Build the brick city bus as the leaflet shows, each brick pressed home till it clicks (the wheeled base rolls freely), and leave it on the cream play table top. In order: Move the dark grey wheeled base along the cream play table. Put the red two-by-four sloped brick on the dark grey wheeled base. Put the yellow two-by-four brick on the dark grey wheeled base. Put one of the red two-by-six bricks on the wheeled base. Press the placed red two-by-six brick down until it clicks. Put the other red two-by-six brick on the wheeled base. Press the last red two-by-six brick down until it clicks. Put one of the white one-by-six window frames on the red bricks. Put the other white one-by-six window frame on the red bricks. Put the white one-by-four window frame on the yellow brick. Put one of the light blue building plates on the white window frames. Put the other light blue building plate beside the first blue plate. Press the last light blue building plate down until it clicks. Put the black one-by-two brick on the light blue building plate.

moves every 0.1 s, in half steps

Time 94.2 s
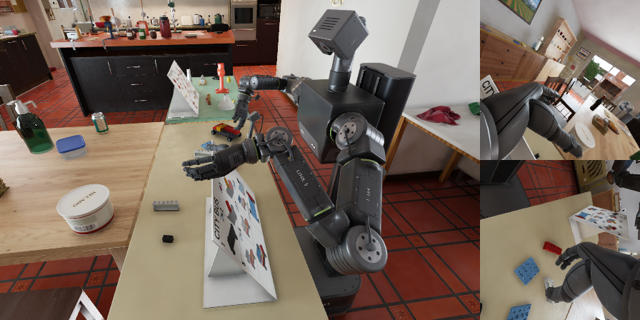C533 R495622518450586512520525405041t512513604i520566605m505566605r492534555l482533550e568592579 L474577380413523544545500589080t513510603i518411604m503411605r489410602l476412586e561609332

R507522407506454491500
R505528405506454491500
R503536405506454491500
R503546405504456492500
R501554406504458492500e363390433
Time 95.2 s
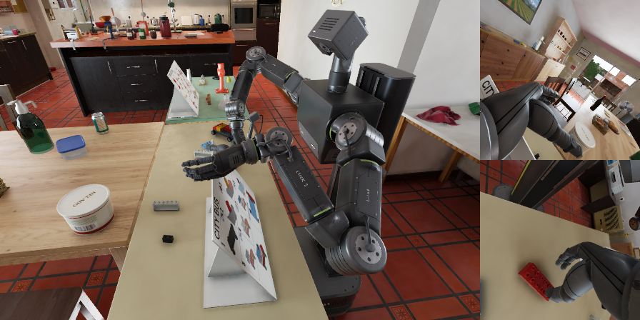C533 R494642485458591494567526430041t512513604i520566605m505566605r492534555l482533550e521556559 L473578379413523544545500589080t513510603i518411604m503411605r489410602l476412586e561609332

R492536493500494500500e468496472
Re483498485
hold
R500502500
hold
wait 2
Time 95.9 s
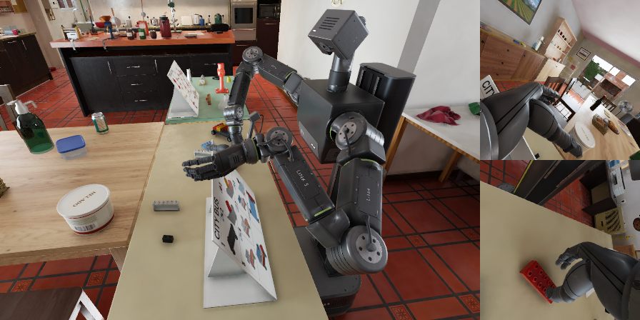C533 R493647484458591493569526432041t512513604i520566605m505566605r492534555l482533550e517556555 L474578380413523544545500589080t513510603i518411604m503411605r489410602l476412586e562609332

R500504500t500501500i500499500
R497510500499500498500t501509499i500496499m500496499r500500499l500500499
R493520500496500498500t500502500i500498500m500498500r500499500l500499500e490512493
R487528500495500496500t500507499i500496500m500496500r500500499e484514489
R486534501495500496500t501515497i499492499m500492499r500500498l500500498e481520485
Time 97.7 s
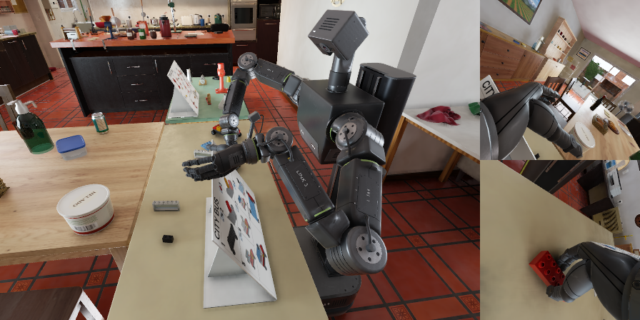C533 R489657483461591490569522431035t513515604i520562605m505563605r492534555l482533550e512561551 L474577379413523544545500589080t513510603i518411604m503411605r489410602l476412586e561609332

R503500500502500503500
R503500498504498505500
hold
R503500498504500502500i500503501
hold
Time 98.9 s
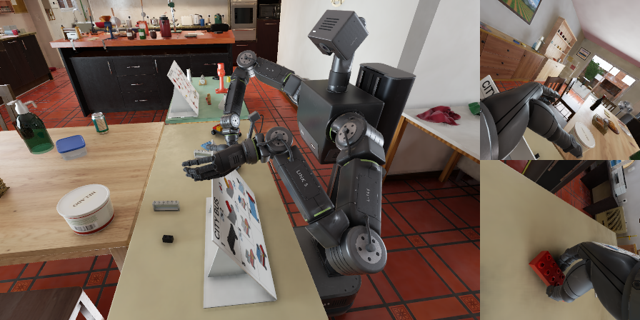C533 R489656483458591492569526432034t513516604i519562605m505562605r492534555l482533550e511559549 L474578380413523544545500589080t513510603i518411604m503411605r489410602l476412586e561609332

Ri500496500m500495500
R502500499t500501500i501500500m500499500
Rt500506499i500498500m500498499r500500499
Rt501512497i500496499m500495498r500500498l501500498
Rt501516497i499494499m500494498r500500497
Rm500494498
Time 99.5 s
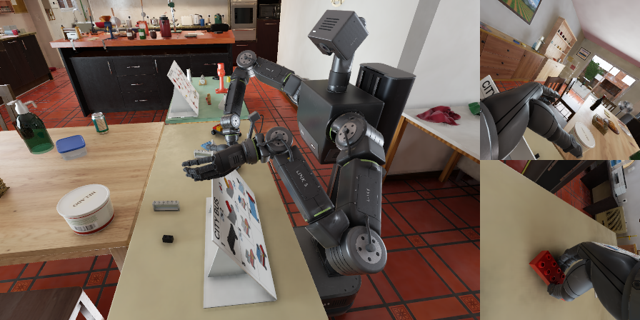C533 R489657483458591492569526432028t512519604i520560605m505559605r492534553l482533548e511559549 L474578380413523544545500589080t513510603i518411604m503411605r489410602l476412586e561609332

Ri499493499m500493498r500500498l501500498
Rr500500498
R502490499t502514497r500500498l500500498
R502478499r500500498l500500498
R503452500t502516496i500492498m499492498r500500498
R504426502i500492498m499493498r500500498l500500498
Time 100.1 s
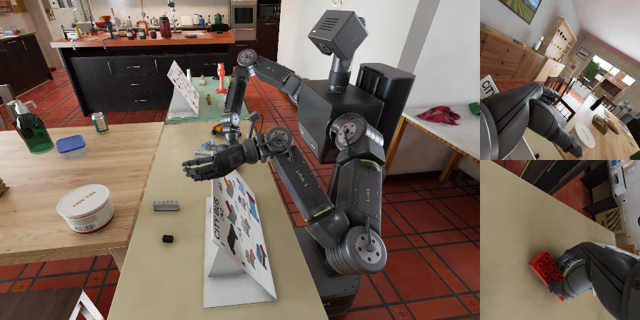C533 R489653482458591492569526432023t513522604i520558605m505557605r492533550l482533545e512557550 L473578380413523544545500589080t513510603i518411604m503411605r489410602l476412586e561609332

R505398504498502501500t501508498i500494499m500495499r500501498
R506378505t500507499i499496499m500496499l500501499
R509366508498506504500e569450541
R509362516498510507500t500506499m500497499r499501500e577454542
R508366524496516511500t501508498m500496499r499501501l500501501e586464547
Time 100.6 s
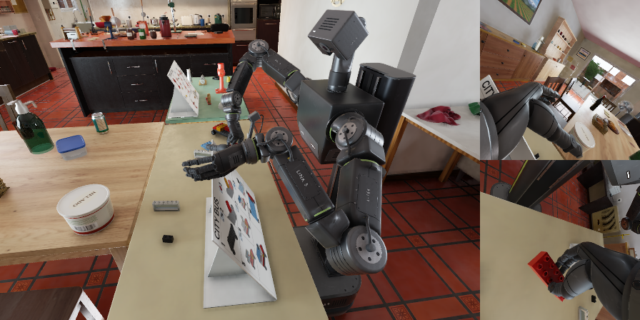C533 R490629484456589492566527430023t512521604i519558605m505556605r492534548l482534544e525548558 L474577380413523544545500589080t513510603i518411604m503411605r489410602l476412586e562609332

R504372535494522512500t501510498
R497384545495528514500t501511497i500495499m500495498
R490396553494534515500
R485414559493540513500
R481430565491542512500t500507499m499496499
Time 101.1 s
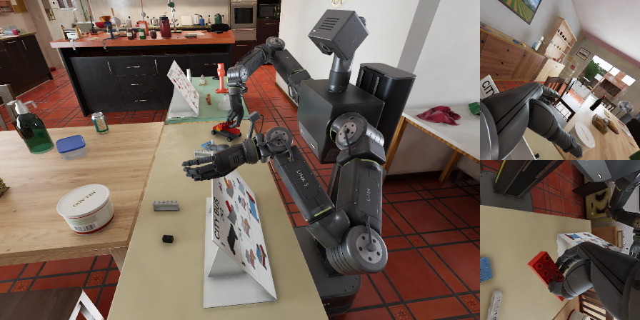C533 R489605493447584498548529417022t513522604i520558605m506556605r491535549l482534545e543548569 L474577380413523544545500589080t513510603i518411604m503411605r489410602l476412586e562609332

R480446566492546509500
R478458570492546509500
R478470570490548507500t501508498i500496499m500496499r500500501l500499501
R478478573490548507500
R479488574491548504500
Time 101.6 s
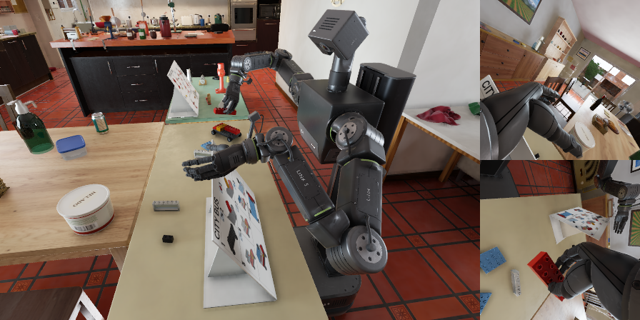C533 R484597508443582510517524404023t512521604i520557605m505556605r491535550l482534546e553563577 L474577380413523544545500589080t513510603i518411604m503411605r489410602l476412586e562609332

R479494574490548503500
R480504573490548500500e493640498
R482512575489548499500e505610494
R486522577489550496500e521574494
R487528578491550494500e528554497
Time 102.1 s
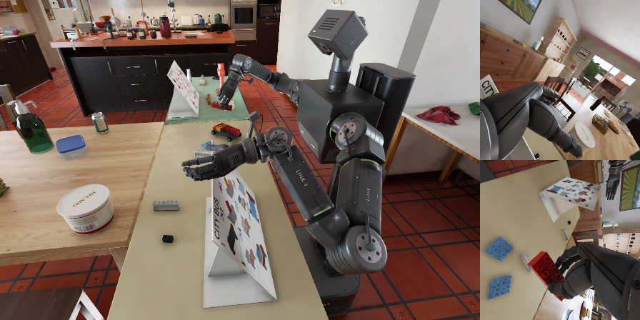C533 R480598523448583521485516402023t513521604i520557605m505556605r491535550l481534546e554590578 L473578380413523544545500589080t513510603i518411604m503411605r489410602l476412586e562609332

R488536580491548494500e533538497
R490546579492546493500e541526501
R493558576493546490500e545516503
R496568576494546489500e544510502
R500580573497542487500e542502503
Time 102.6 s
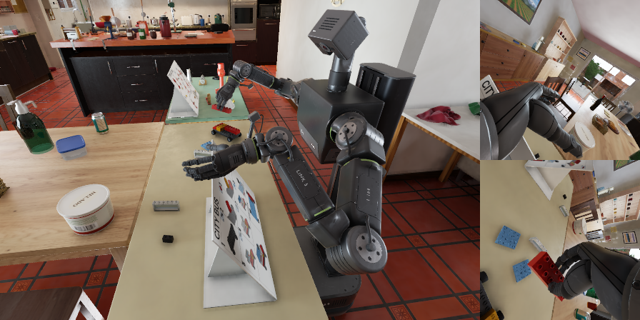C533 R478608539462587531455511412023t513521604i520557605m505556605r491535550l481534546e562597578 L474577380413523544545500589080t513510603i518411604m503411605r489410602l476412586e562609332

R504592568498540484500e541492504
R509604561501534482500e536490505
R513610553503530480500e527498502
R517610542505522481500
R522604531507516482500
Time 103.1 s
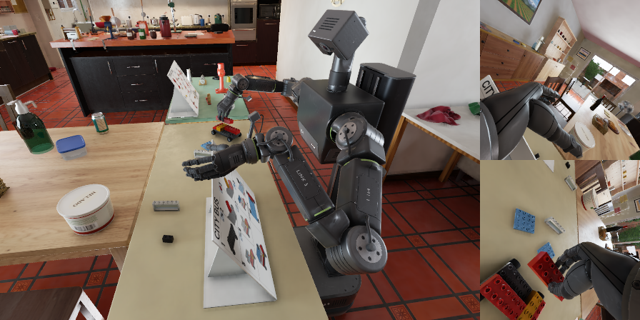C533 R479629552482591538437519425023t513521604i520557605m505556605r491535550l481534546e569596578 L474577380413523544545500589080t513510603i518411604m503411605r489410602l476412586e561609332

R521590521506510485500
R520574513506506488500
R512552506
R507534502
R503518500
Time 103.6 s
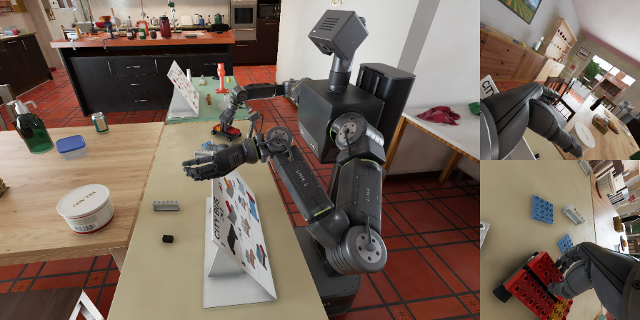C533 R483644555491591541435526428023t513521604i520557605m505556605r491535550l481534546e570598578 L474577380413523544545500589080t513510603i518411604m503411605r489410602l476412586e561609332

hold
hold
hold
hold
R503498500502500499500
R501500502503500498500
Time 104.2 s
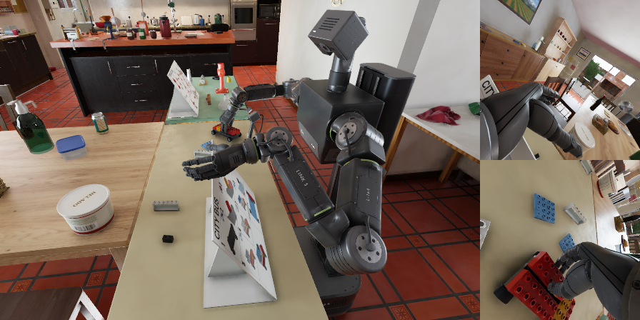C533 R483645555491590542435527429023t513521604i520557605m505556605r491535550l481534546e570598578 L474577380413523544545500589080t513510603i518411604m503411605r489410602l476412586e561609332

R501500502508500497500
R501502504509502496500
R501502504512502496500
R501502504510502497500
R501502502508502497500
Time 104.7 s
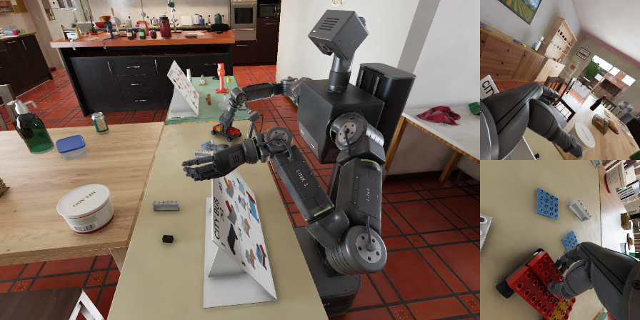C533 R483646556494588548435533431023t513521604i520557605m505556605r491535550l481534546e568595579 L473577380413523544545500589080t513510603i518411604m503411605r489410602l476412586e561609332

R501500502506500498500
R500502503
R500504503502500499500
R500506503
R498506501
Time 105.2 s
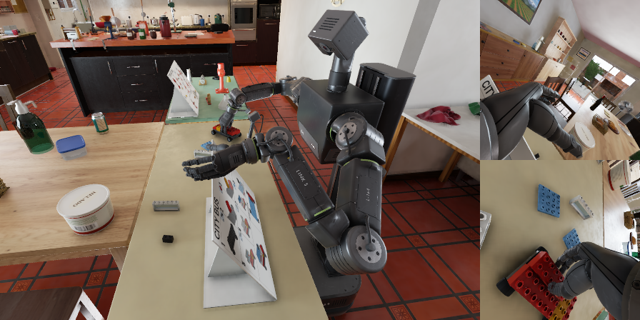C533 R482647557495587550436535432023t513521604i520557605m505556605r491535550l481534546e566594579 L474577380413523544545500589080t513510603i518411604m503411605r489410602l476412586e561609332

R498504501
R498504501
Ri499496500
Ri499497500
hold
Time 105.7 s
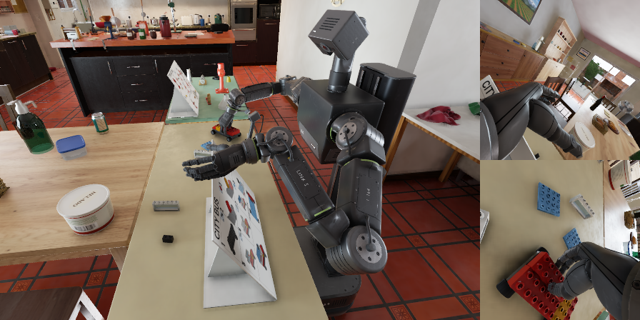C533 R482647557495587550436535432023t512521604i520557605m505555605r491535550l481534546e566593579 L474577380413523544545500589080t513510603i518411604m503411605r489410602l476412586e561609332

Rt502509498
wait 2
R503504500
R503508500498500501500r500500501l501500501
R503512500
R503516500498500501500
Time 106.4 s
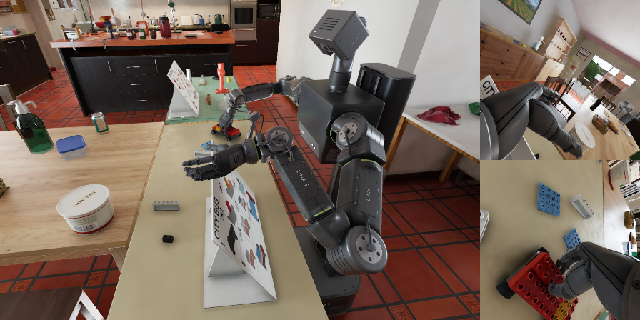C533 R482648557495587549435535432023t512520604i519556605m505554605r491535551l482533547e566593579 L474577380413523544545500589080t513510603i518411604m503411605r489410602l476412586e561609332

R503518500498500501500t503511498
R502520503t504513497i500497499
R502522503498500501500t505514497
R502526503t504516497i500496499m500496499r500500499l500500499
R502528503496500501500t505517497i500495499m500496498
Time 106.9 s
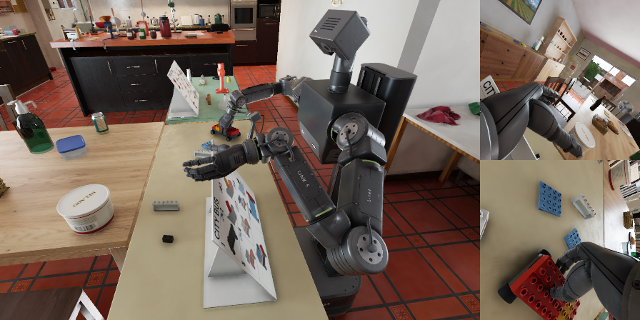C533 R482649557494586550435534432024t505517604i519555605m505553604r491535551l482534546e566593579 L474577379413523544545500589080t513510603i518411604m503411605r489410602l476412586e561609332

R504528505t507519497m500495498
R502526506t509521496i499495499r500500499l500501499
Rt511523496
Rt511524495i499495498m500495498r500500499
Rt512525495i500494498l501500499
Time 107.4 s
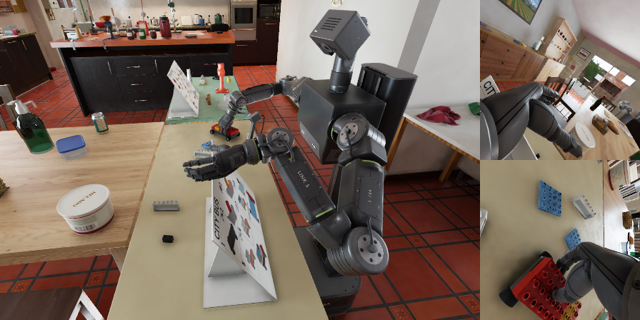C533 R482650556493587550435534432024t502516603i519553604m505552604r491535550l482534545e566594579 L474577379413523544545500589080t513510603i518411604m503411605r489410602l476412586e561609332

R505524506t512527494m500494498r500501499
hold
Rt512529493i499493498m500493497r500501498l500500499
Rt512530493
Rt513531492i499492498m499492497l500501499
